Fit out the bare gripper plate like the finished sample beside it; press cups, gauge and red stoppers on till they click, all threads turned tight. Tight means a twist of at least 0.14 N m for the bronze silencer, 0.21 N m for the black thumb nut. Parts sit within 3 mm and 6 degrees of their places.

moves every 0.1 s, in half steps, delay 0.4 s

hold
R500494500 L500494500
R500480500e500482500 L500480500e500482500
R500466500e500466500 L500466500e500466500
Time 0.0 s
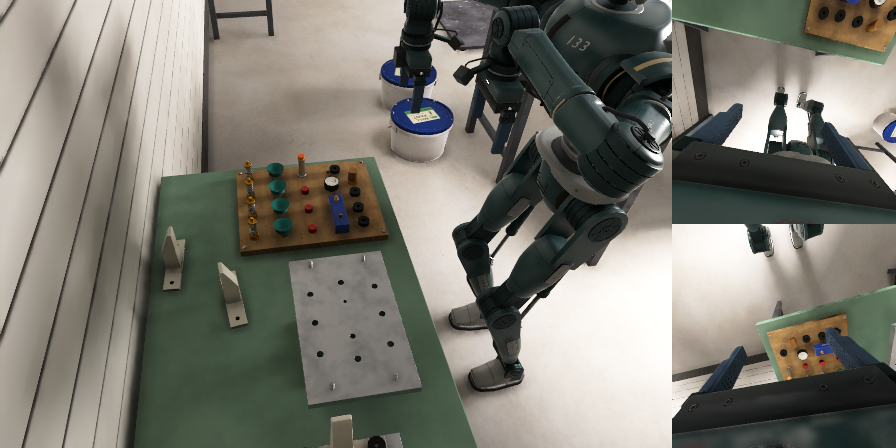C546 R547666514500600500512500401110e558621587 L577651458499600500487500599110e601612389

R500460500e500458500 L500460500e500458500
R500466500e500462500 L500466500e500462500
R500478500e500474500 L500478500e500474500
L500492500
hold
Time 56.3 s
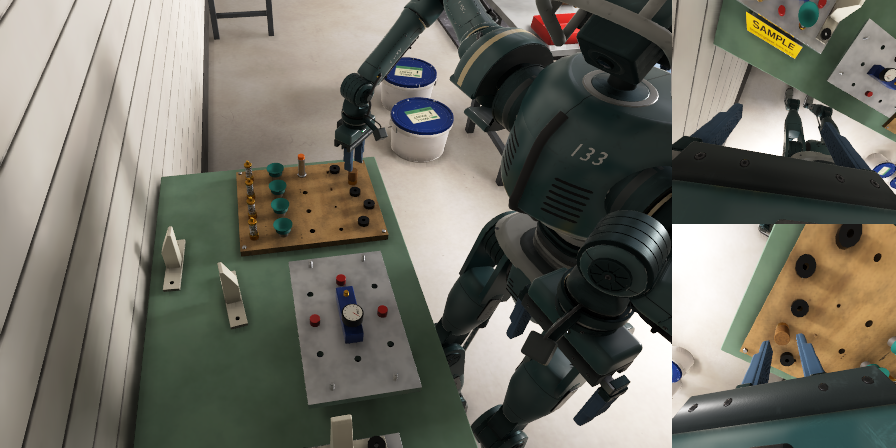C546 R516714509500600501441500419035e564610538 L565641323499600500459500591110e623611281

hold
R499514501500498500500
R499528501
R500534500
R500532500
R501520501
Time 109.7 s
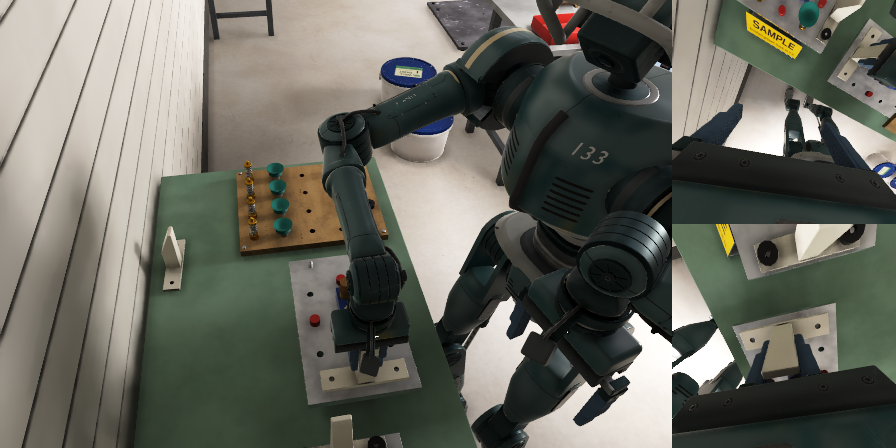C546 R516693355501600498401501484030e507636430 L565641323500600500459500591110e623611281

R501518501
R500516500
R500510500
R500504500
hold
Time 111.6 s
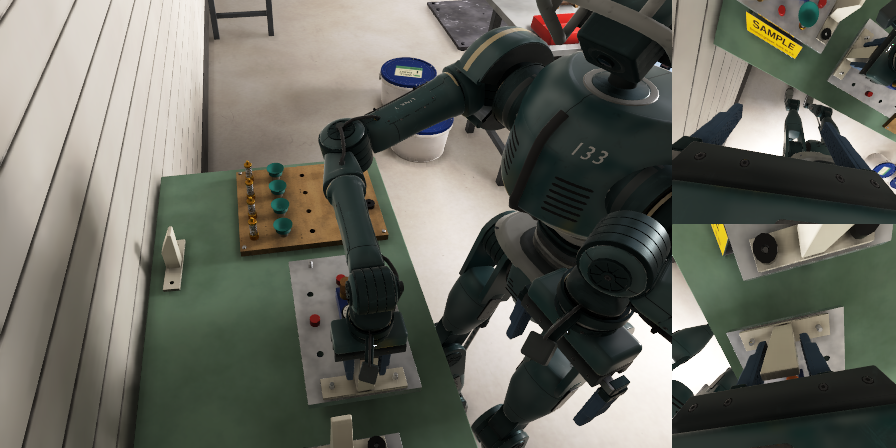C546 R516699355501600497401501484044e508640431 L565641323500600500459500591110e623611281

R486396512494520500500
R466408526493526499500
R447426541493530499500
R432450555492534500500
R421468564489534501500
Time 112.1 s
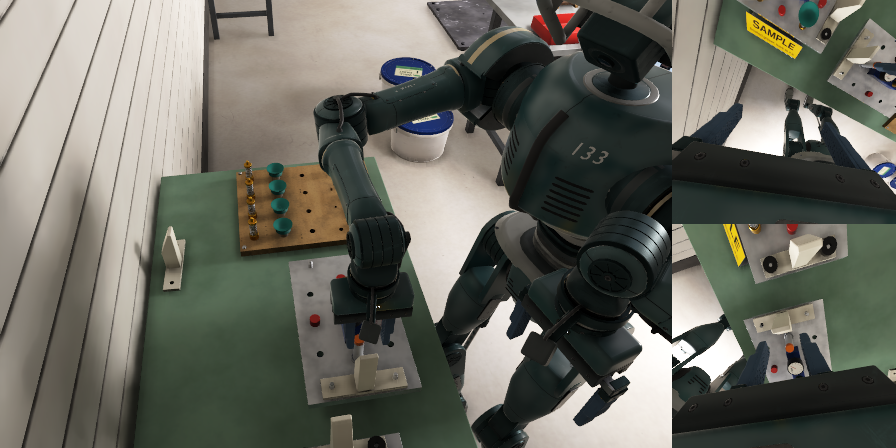C546 R514670356500600494400500492044e504625433 L565641323500600500459500591110e623611281

R416484567490534502500
R413494567490534502500
R414498565490532502500
R414500568492532503500
R414506568492532506500
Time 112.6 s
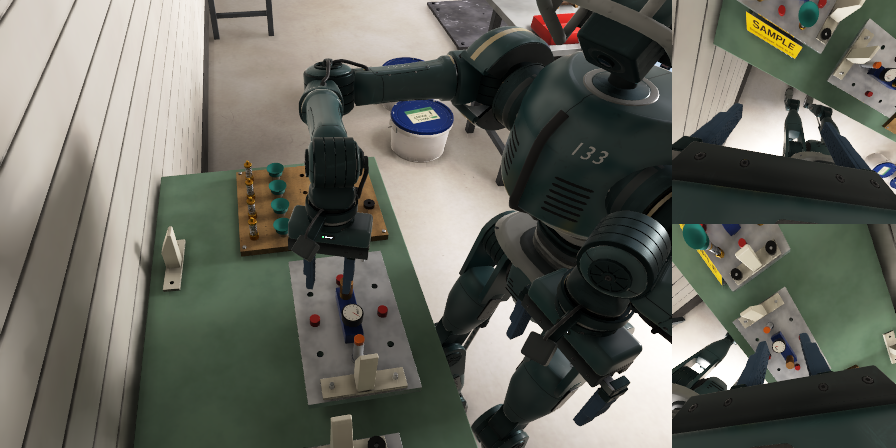C546 R497657370497599486402500520044e500621448 L565641323499600500459500591110e623611281

R414510565492534506500
R413516567492534506500
R416524567492532506500
R417530565492532506500
R418536564493534507500
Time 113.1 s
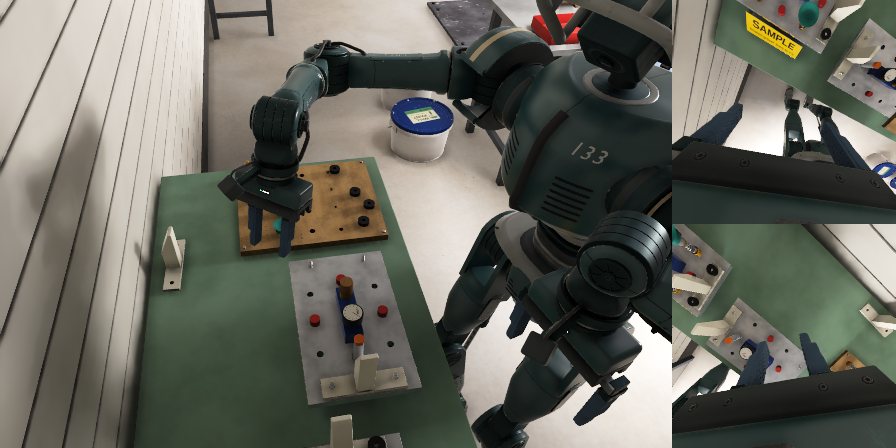C546 R471658391487597479415500553044e499623472 L565641323499600500459500591110e623611281

R421542564493534507500
R423548562493534507500
R423550562493532510500
R421552564495534512500
R424550561496534510500
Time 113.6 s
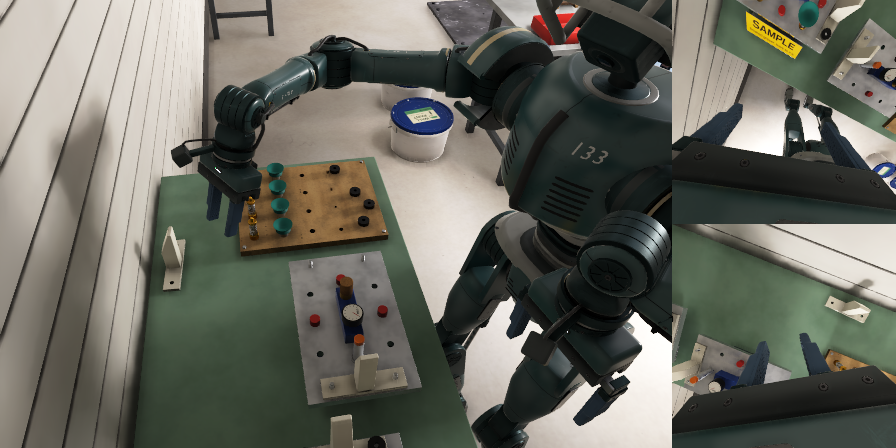C546 R451666408476595478433500575044e501627482 L565641323499600500459500591110e623611281

R423552562496534510500
R424556561496532510500
R428560559496532510500
R439562550496532510500
R452562538498528509500
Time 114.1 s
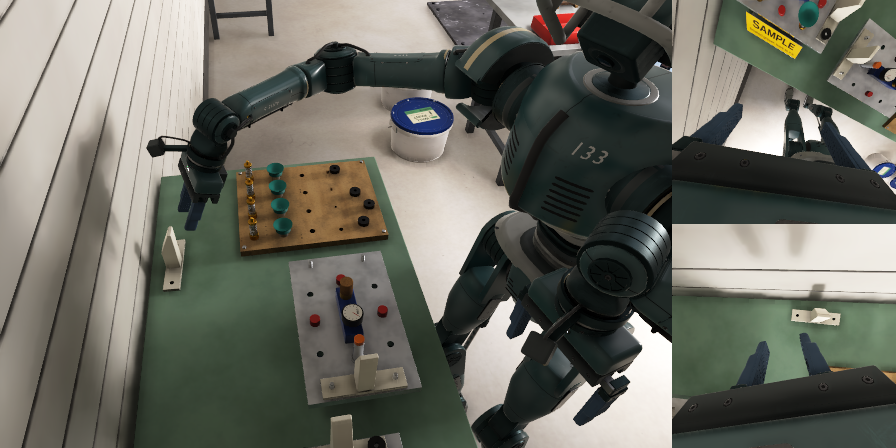C546 R427681427460591485464499593044e504634487 L565641323499600500459500591110e623611281

R474552520500516506500
R490542505
R499522499
hold
hold
